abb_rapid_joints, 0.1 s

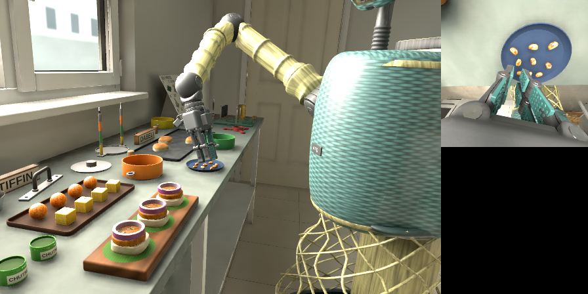R joints 136 43 41 129 133 56 99, 509 -125 52, -26 25 -93, -71 -70 1, 15. Torso joints 476. Camera 639 855 331, -17 -95 -24, -99 16 5
MoveAbsJ [136.3,42.7,40.8,128.6,133.3,55.5,99.0], vmax, fine, tool0;
g_MoveTo 14.9;
Set_torso [475.8];

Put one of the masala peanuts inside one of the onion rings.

MoveAbsJ [135.3,42.5,40.1,128.6,132.3,54.4,98.9], vmax, fine, tool0;
